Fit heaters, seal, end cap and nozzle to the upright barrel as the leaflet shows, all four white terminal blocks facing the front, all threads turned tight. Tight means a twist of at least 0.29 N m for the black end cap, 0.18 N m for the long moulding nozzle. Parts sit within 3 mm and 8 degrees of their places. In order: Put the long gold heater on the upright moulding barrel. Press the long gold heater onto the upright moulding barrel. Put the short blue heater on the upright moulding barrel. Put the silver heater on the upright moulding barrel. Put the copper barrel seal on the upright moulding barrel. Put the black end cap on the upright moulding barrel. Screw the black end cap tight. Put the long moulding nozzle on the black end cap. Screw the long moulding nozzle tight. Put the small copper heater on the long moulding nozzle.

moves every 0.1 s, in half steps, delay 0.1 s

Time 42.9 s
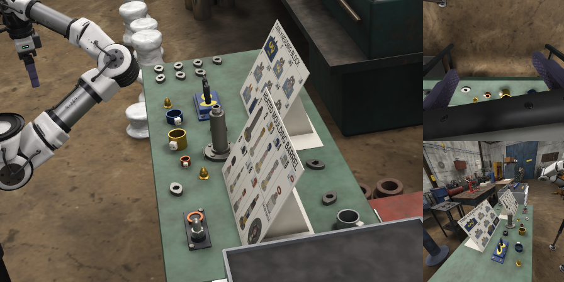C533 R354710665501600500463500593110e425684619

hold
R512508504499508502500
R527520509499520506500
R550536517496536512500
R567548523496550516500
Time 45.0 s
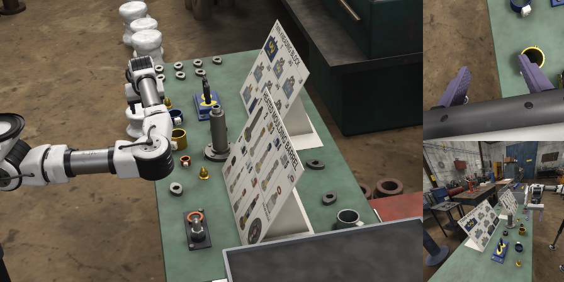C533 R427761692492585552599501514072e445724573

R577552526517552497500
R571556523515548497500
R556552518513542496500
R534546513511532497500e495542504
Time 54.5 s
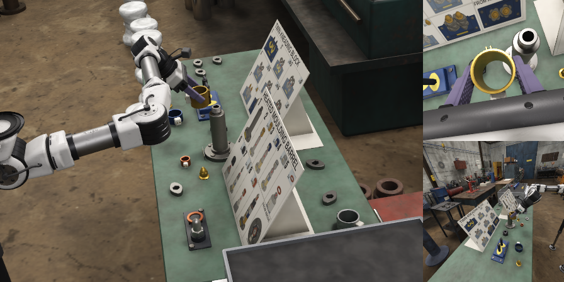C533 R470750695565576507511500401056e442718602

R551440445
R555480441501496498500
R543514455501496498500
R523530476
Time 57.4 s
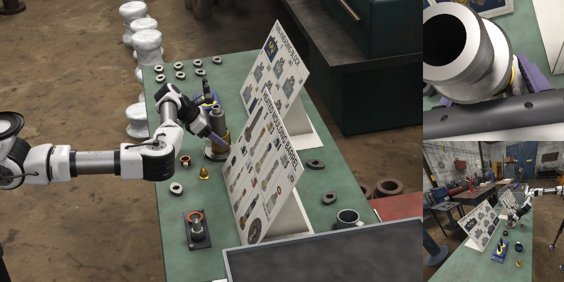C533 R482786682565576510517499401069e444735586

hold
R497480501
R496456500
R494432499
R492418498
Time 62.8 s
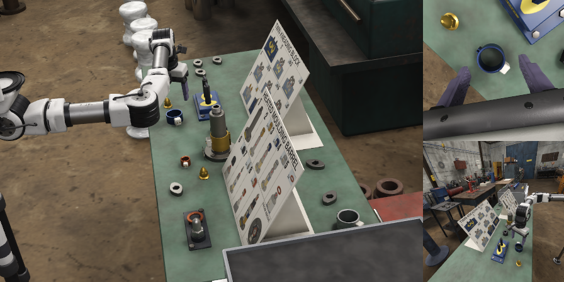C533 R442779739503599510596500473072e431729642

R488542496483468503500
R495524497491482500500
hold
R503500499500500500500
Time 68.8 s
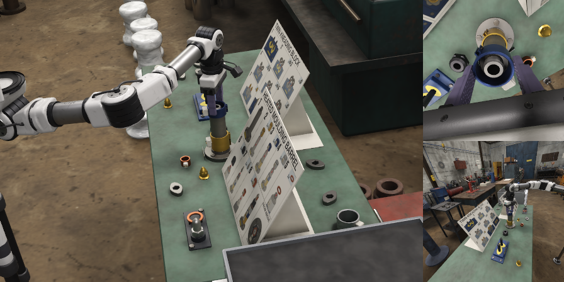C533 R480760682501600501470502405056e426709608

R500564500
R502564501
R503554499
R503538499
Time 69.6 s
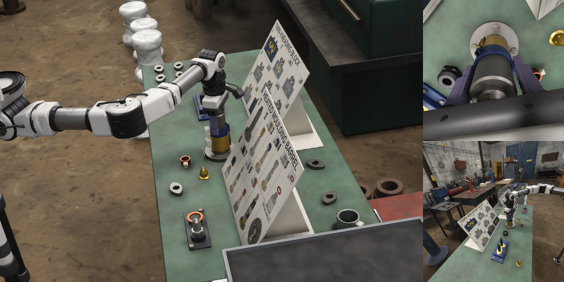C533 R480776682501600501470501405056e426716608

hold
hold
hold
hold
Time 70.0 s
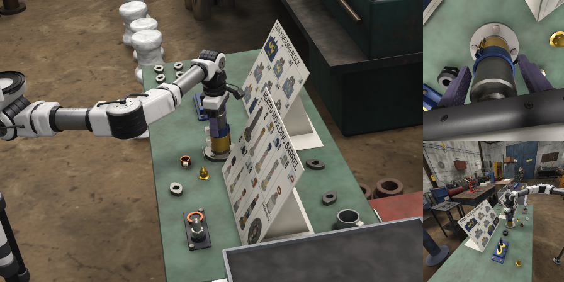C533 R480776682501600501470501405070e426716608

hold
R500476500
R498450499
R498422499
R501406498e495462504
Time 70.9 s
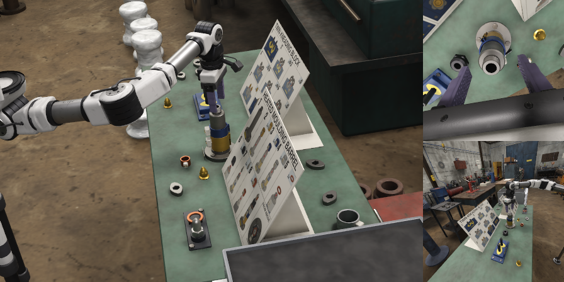C533 R482751679503600500473501404070e425704607

R547448409496472478500
R547452407495470475500
R547454407497468476500
R549454408499468475500
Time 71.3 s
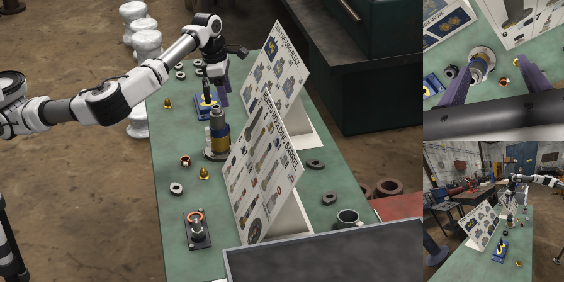C533 R491739661518598500492501400070e419699597

R549452408502470474500
R548454410502470474500
R548454410504470475500
R548456410506468476500
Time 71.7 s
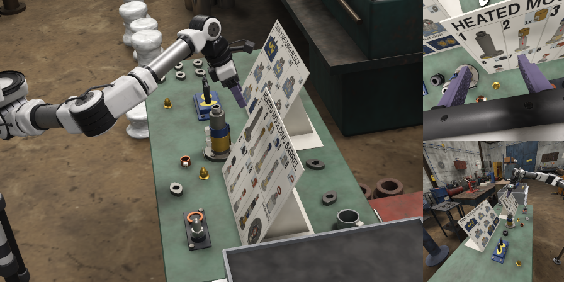C533 R502728640537593508518501402070e410699583

R546464411506468476500
R542474418507470477500
R533492440508476480500
R521508464506482485500
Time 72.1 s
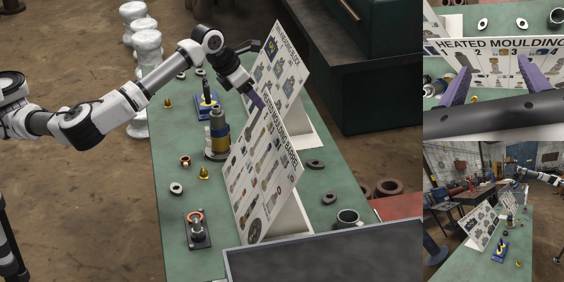C533 R511721624547586520538501407070e406703577

R511510483502490492500
hold
R500500500
R499500502500500500500
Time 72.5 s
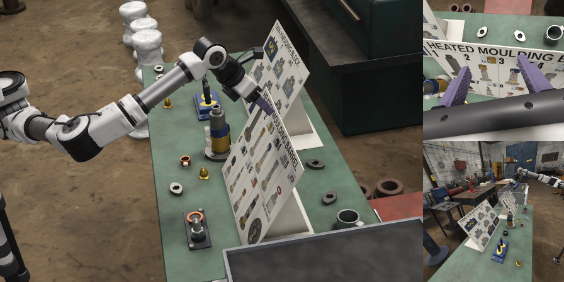C533 R514722619551582526546500411070e405707574

R500500500
R500490500e500494500
R500474500e500478500
R500458500e500460500
R498450499e500452500
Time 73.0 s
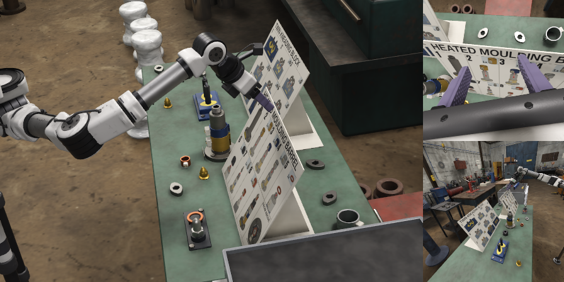C533 R514717619551582526546500411070e405703574

R500448500e500450500
R500452500e500454500
R500464500e499462497
R500482500e499480497
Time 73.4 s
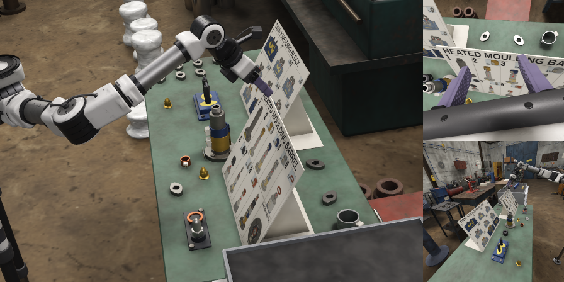C533 R514708619551582526546500411070e405695574

Re498494499
hold
hold
hold
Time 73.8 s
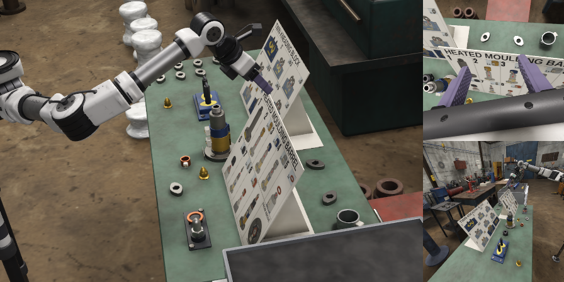C533 R514707619551582526546500411070e405693574

hold
B504498500
B513496500
B525492500
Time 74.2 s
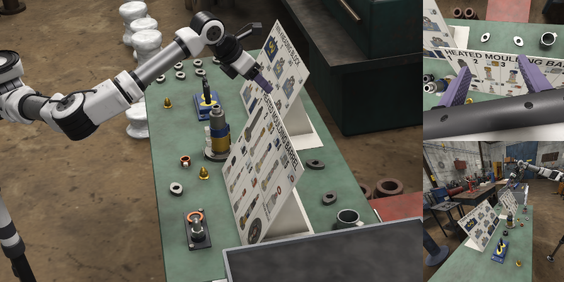C533 R514706619551582526546500411070e405692574

B536489500
B545486500
B552485500
B558483500
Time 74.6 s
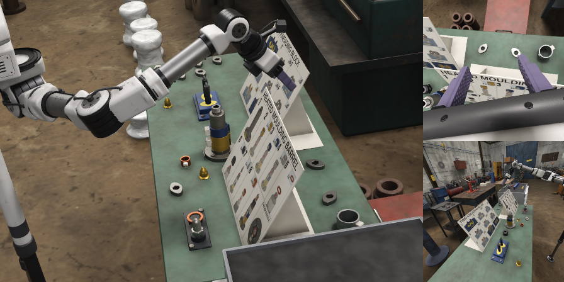C533 R531707620551582526546500411070e420692575

B563481500
B565480500
B565480499
B563481499
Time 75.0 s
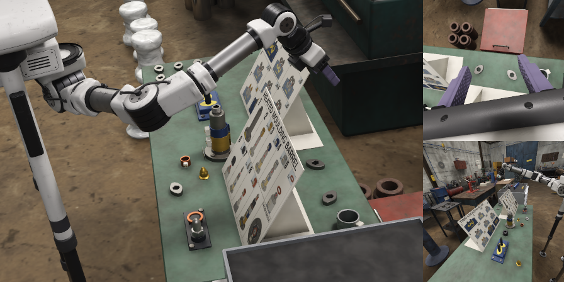C533 R563707623551582526546500411070e454692578

B559482500
B553484500
B545486500
B536489500
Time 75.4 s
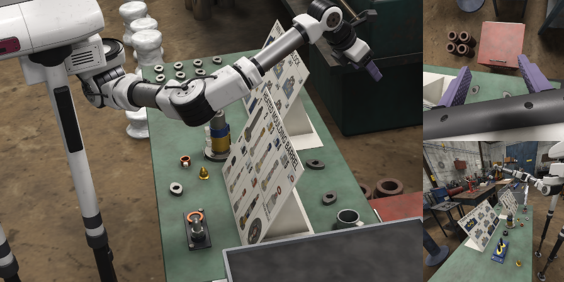C533 R587707624551582526546500411070e477692580

B526492500
B516496500
hold
hold
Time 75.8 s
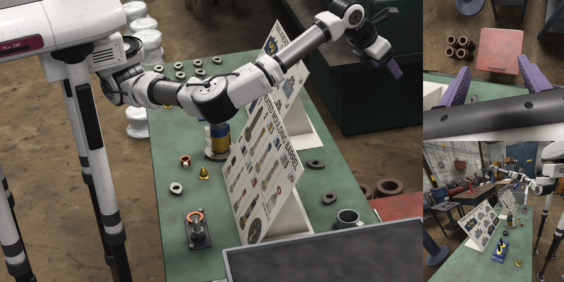C533 R595707625551582526546500411070e485692580

hold
R500500500
hold
hold
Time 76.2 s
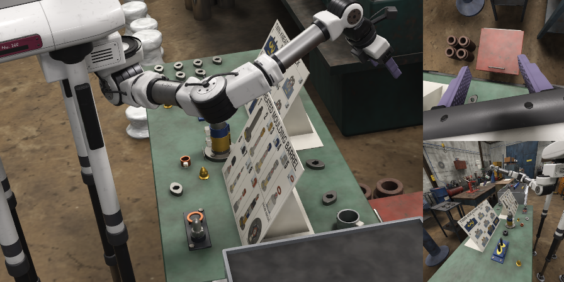C533 R594707625551582526546500411070e485692581

hold
R491510491498490504500
R483524480496478507500
R475538469493468510500
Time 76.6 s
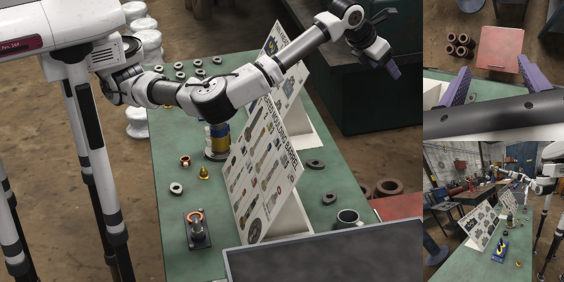C533 R592709623547584529552500415070e485694580

R468546461489460512500
R463552454486452515500
R460554450486450515500
R458558450484448514500
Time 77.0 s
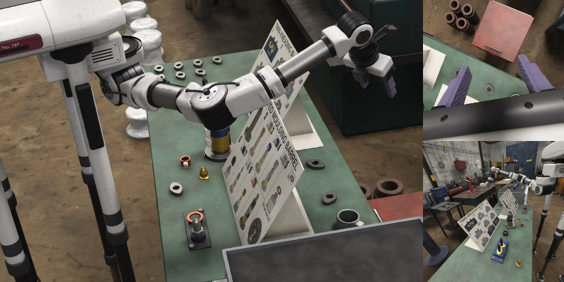C533 R585720614528590533577500436070e485697579

R458560445480446512500
R459560443478444511500
R458562441478444509500
R458564438475442505500
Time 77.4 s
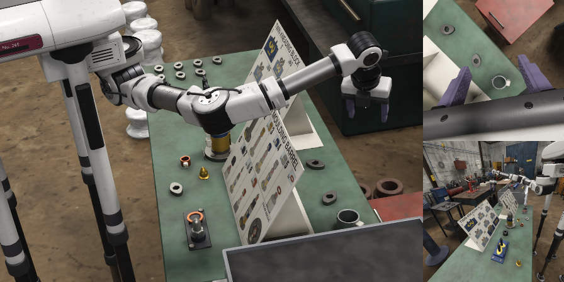C533 R577731604510596527594500466070e485699579

R457568435474440502500
R458572433474442502500
R462580438475444501500
R471590447479452498500
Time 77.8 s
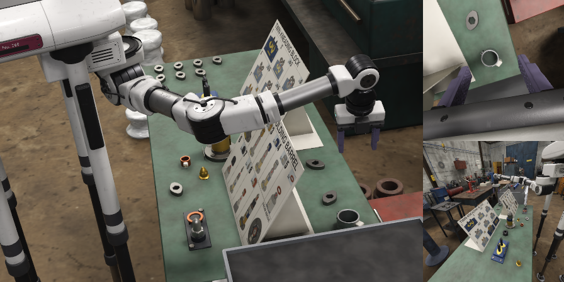C533 R568745590499599511600500508070e481702575

R478596460484464496500
R485596472490476497500
R492590485495486497500
R496572494
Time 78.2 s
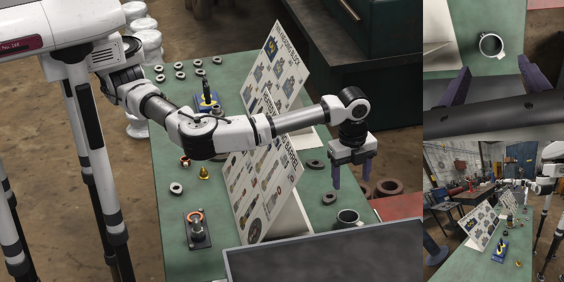C533 R564768582500600501594500533070e474712570

R498552499
R500526500
hold
R500500500
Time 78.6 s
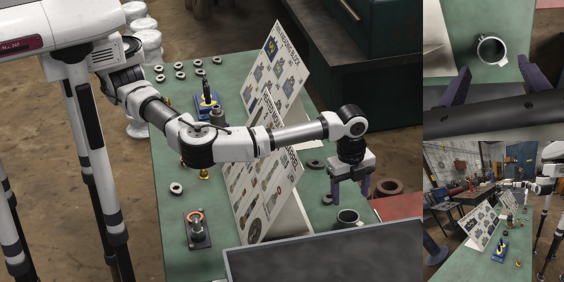C533 R564774582500600500594500533070e474716569

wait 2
Re501476498
R502500501
R502498501e507424504
R501500503500498500500e510410507
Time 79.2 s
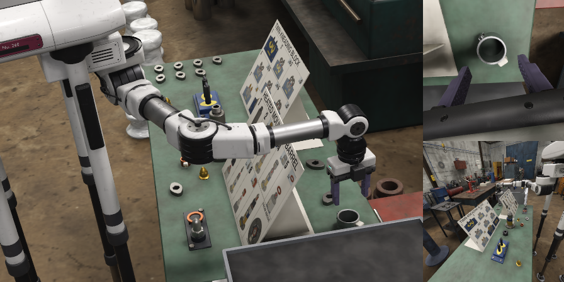C533 R564775582500600501594500533070e474713569

Re507410513
R499500502e511430517
Re513432522
R502500501e513436527
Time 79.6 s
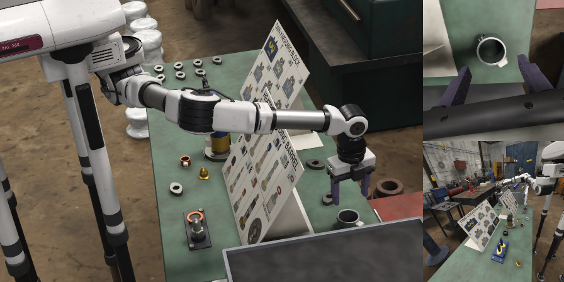C533 R564775582500600500594500534070e476695572

Re518440531
R502498501e516450531
Re510470521
hold
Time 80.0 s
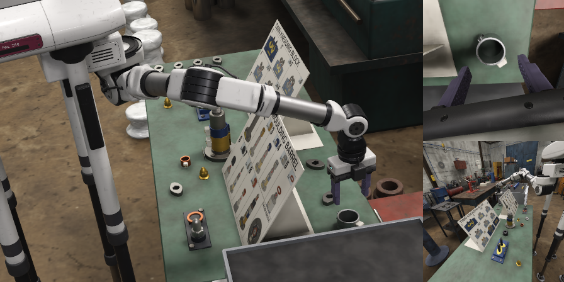C533 R564774582500600500594500534070e479683578

hold
hold
R497520501e497520489
R496540500e497538483
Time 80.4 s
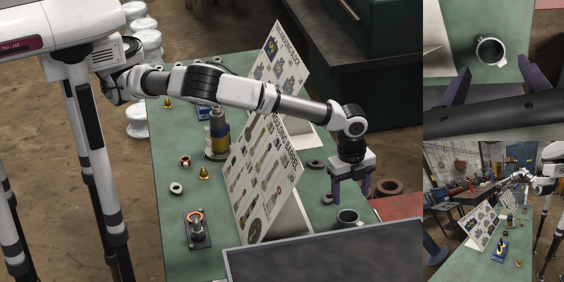C533 R564775582500600500594500534070e480682579

R495556497500502500500
R495558497
R496558498
R498552499
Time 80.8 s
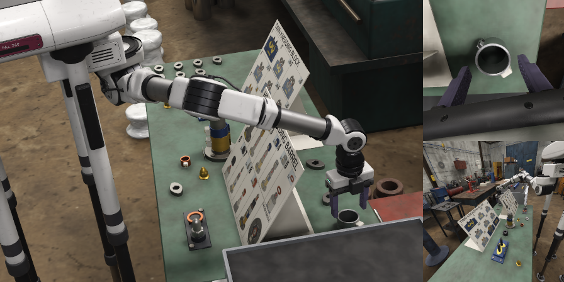C533 R563787582500600500594500533070e480691576

R500540500
R500528500
R500514500
hold
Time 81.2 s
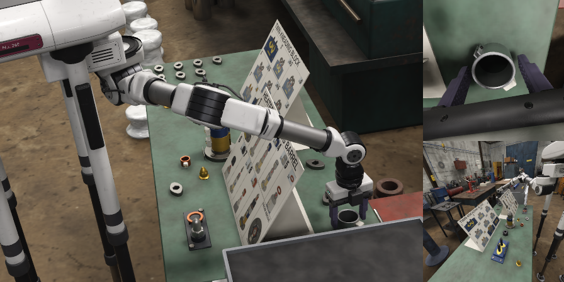C533 R562794582500600500594500533070e481695576

hold
R500498500500500500460
R500500500500500500460
R500500500500500500460
R500500500500500500460
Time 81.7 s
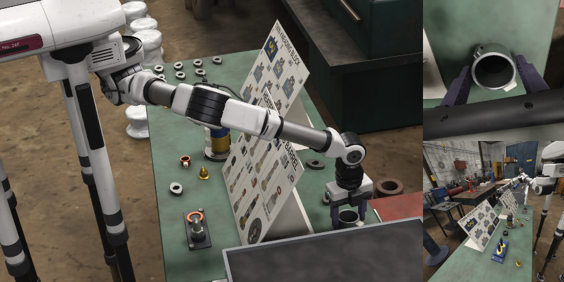C533 R562794582500600500594500533058e481695576

R500500500500500500490
R500500500500500500490
R500500500500500500490
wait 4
R500478500
R500452500
R500422500
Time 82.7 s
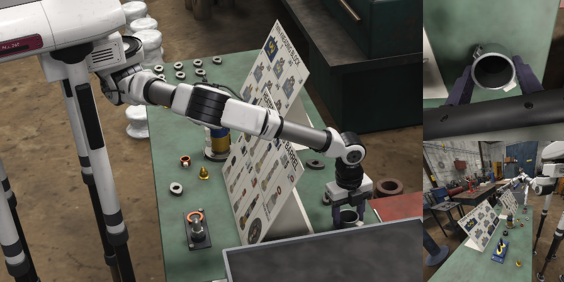C533 R562793582500600500594500533056e481694576

R497406501500502500500
R500394500500518500500e479454496
R499392502499534502500e479458498
R500390500501542503500e481468497
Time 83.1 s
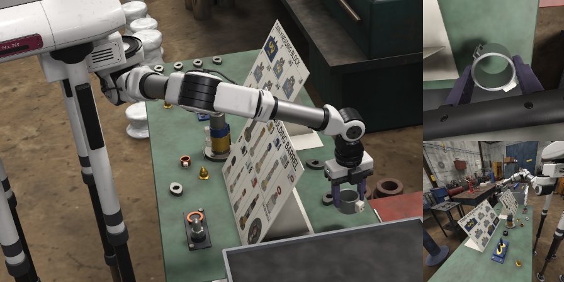C533 R562774582500600500596500528056e477684576

R500390500502542501500e479472496
R498392499500542500500e481474497
R498390499500542500500e486482497
R499390502500544500500e493494496
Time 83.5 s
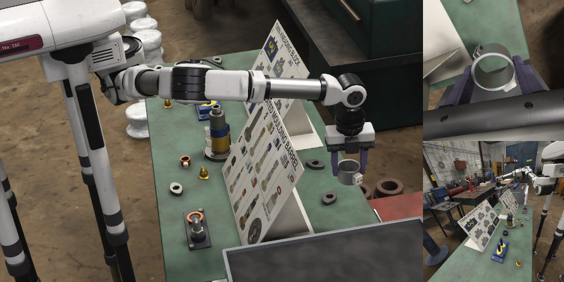C533 R562751582500600500600500498056e473677575

R498394499502544501500e499500497
R498398499501540503500e504486509
R500406500499536502500e505468521
R501424503500530500500
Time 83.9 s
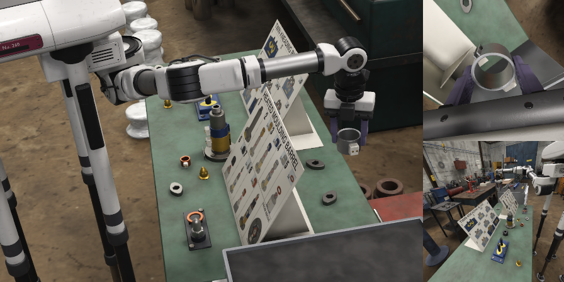C533 R562726582500600500593500464056e472673576

R499446502500522500500
R500472500
hold
R500500500500500500500
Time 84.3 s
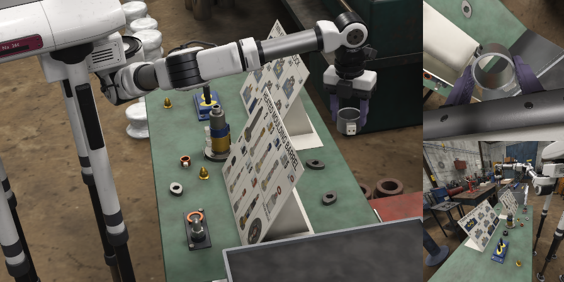C533 R562716582500600500588500452056e473670578

R500500500
hold
Re503512495
Re505524489
Re505528489
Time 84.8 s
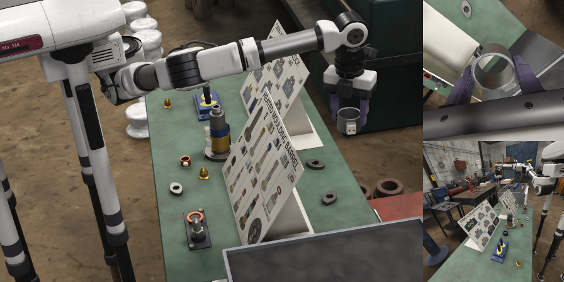C533 R562716582500600500588500452056e473673577

hold
hold
R500498500
hold
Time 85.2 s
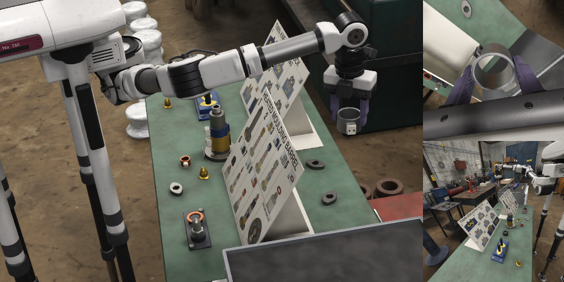C533 R562716582500600500588500452056e473675577

hold
B498501500
B494506500
B486513500
B478521500
B471529500
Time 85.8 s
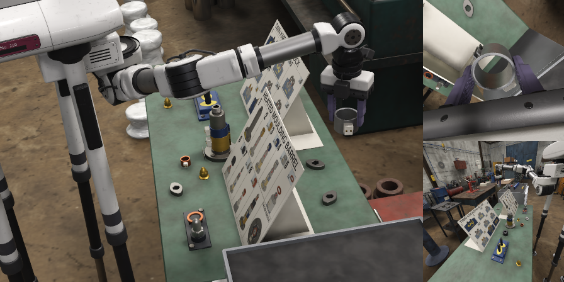C533 R560717583500600500588500452056e470675578

B465534500
B461538499
B459539499
B459540500
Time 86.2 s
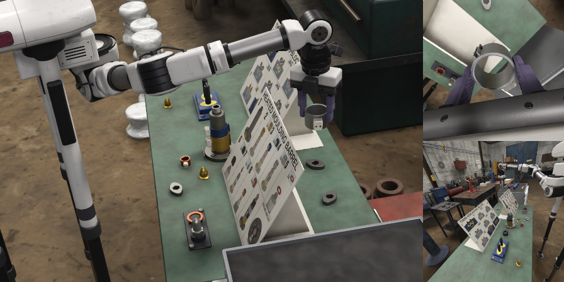C533 R541717591500600500588500452056e452675585

B460538500
B463535500
B468530500
B475525500
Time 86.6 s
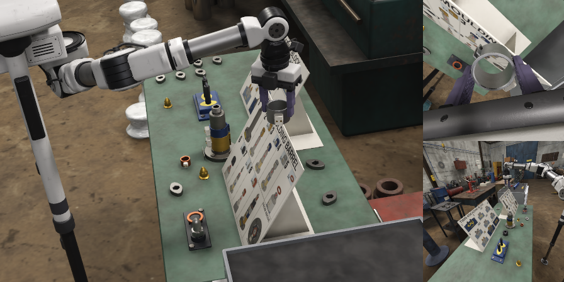C533 R517716600500600500588500452056e426675596

B483518500
B491509500
hold
hold
